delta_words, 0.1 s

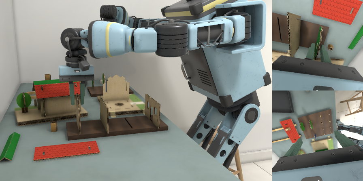R -140 158 1491, 2 100 1, 96 -2 27, 110. L -196 263 902, 0 100 0, -96 0 -28, 20. Base. Camera 361, 0 24 97, 100 -1 0

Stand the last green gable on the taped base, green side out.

R tipaway 0 L right 0 close 9 B500500500
